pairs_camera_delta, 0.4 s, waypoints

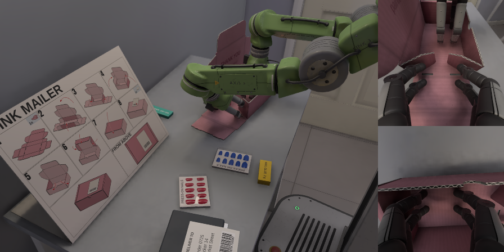R 234 -121 1149, -1 80 60, -62 47 -63, 50, tips 19 -34 147, 18 32 146, -18 34 147, -18 -33 147. L 130 -66 1051, 43 22 88, 80 36 -48, 61, tips 19 39 146, 18 -38 146, -18 -38 146, -18 38 146. Base. Camera 612, 0 -80 -60

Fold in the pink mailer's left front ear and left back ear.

R: position x=+3 y=+9 z=+7 rotation rx=-0.2 ry=+0.4 rz=-0.4 grip=+5 thumb thumb_x=-1 thumb_y=+0 thumb_z=+0 index index_x=+0 index_y=+5 index_z=+1 middle middle_x=+0 middle_y=-1 middle_z=+0 ring ring_x=+0 ring_y=+1 ring_z=+2 | L: position x=+21 y=-16 z=+21 rotation rx=+0.0 ry=+0.0 rz=-0.1 grip=+1 thumb thumb_x=+0 thumb_y=+0 thumb_z=+0 index index_x=+0 index_y=+0 index_z=+0 middle middle_x=+0 middle_y=-1 middle_z=+0 ring ring_x=+0 ring_y=+0 ring_z=+0 | base forward=+0 left=+0 turn_left=+0.0
